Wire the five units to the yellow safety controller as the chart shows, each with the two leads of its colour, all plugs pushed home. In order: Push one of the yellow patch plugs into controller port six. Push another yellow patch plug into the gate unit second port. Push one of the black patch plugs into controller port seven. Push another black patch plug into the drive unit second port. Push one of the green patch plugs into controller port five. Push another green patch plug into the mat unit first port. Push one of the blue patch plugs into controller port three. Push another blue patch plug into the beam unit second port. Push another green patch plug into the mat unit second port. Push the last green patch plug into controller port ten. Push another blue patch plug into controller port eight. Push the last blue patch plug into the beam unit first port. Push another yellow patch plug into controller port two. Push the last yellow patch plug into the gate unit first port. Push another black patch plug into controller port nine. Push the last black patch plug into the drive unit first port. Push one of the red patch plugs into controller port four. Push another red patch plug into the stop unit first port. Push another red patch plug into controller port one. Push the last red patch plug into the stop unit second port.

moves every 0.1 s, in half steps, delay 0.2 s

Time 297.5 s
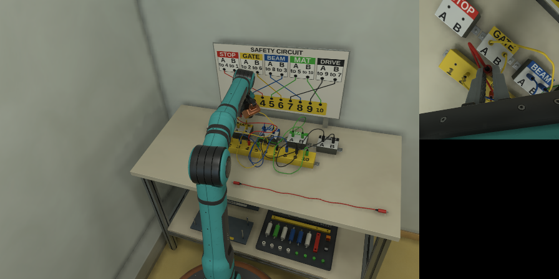C541 R501748580487596525589500546013

R365520591542538514500
R385540578539534511500
R413558559535530510500
R442570538527522506500
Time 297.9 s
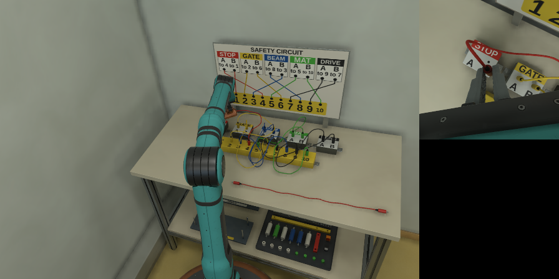C541 R482748594487588545596499529013

R470574519518514503500
R489562506510508502500
R498544500
R500524498
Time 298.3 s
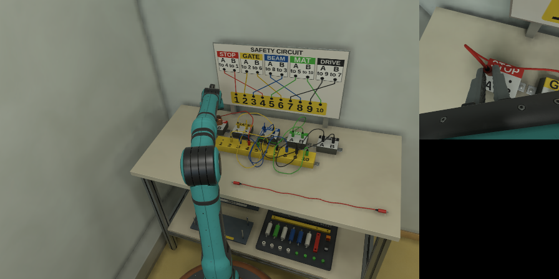C541 R468758603492578562599500514013

hold
hold
hold
hold
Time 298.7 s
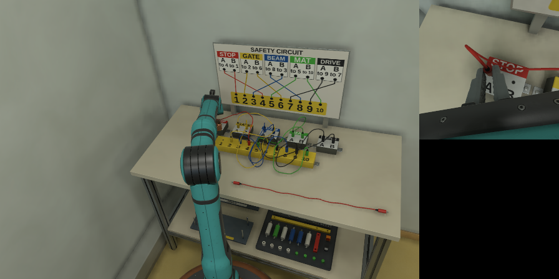C541 R468764604492577564599500512013

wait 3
R502496496
hold
hold
R500512498
R500528500
R500536500
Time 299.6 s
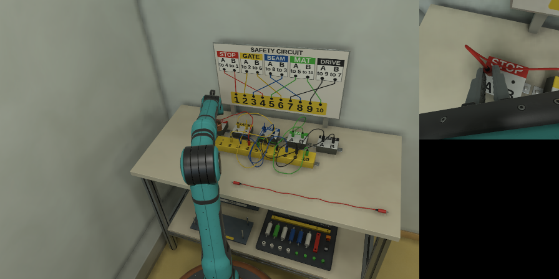C541 R468764604492577564599500512013

R502534500
R502528498
R500522498
R500516498
